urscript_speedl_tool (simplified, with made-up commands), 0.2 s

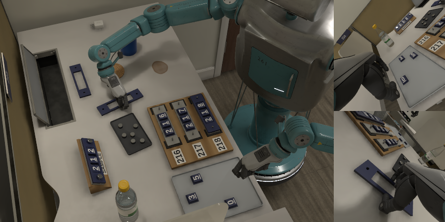R -184 1229 1002, 1 100 0, 52 0 -85, 27, tips 16 18 107, 16 76 108, 6 44 72. L 256 1069 592, 0 100 0, 95 0 33, 22, tips 16 -21 107, 16 -73 108, 7 -44 74. Base. Camera 1228, 0 79 62, 100 0 0

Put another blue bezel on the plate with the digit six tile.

right: speedl(in_tool([0.005, 0.015, -0.154, 0.00, 0.01, 0.13]), a=5)
right: rq_move(224)
right: set_thumb([0.003, 0.019, -0.013])
right: set_index([0.005, -0.021, -0.014])
right: set_middle([0.000, 0.000, -0.011])
left: speedl(in_tool([0.000, 0.000, 0.000, 0.00, 0.00, 0.00]), a=5)
left: rq_move(196)
left: set_thumb([0.000, 0.000, 0.000])
left: set_index([0.000, 0.000, 0.000])
left: set_middle([0.000, 0.000, 0.000])
set_base([0.000, 0.000, 0.00])
